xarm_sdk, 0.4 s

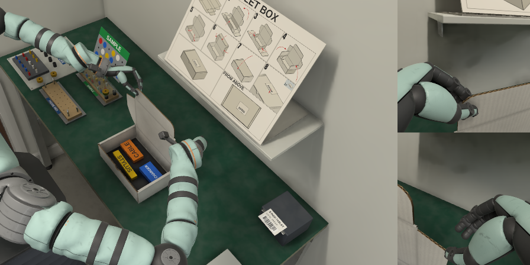R 529 -179 218, 0 50 -86, 100 -1 -1, 22, tips 13 22 104, 18 57 105, 4 57 105. L 525 82 251, 7 -77 -64, -99 1 -12, 0, tips 13 -36 105, 18 -46 105, 4 -45 105. Base. Camera 11 -763 1216, 45 47 -76, 77 -63 6
right.set_servo_cartesian([529.2, -178.7, 217.9, -179.5, -30.2, 89.4])
right.set_gripper_position(236)
right.move_thumb(12.8, 21.9, 104.2)
right.move_index(17.7, 57.2, 105.2)
right.move_middle(3.9, 56.6, 105.0)
left.set_servo_cartesian([524.9, 81.5, 250.9, -169.7, -49.5, -98.5])
left.set_gripper_position(0)
left.move_thumb(13.4, -35.6, 104.7)
left.move_index(18.5, -46.0, 105.3)
left.move_middle(4.2, -45.3, 105.2)
base.move(0.0, 0.0, 0.0)

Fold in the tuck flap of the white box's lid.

right.set_servo_cartesian([528.8, -178.6, 218.1, -179.6, -30.2, 89.4])
right.set_gripper_position(241)
right.move_thumb(12.9, 21.5, 104.3)
right.move_index(17.7, 57.4, 105.2)
right.move_middle(3.9, 56.8, 105.0)
left.set_servo_cartesian([515.0, 81.0, 248.4, -144.4, -44.4, -117.2])
left.move_thumb(15.0, -56.5, 95.1)
left.move_index(16.6, -32.6, 99.4)
left.move_middle(4.3, -37.7, 101.4)
base.move(0.0, -0.1, 0.0)
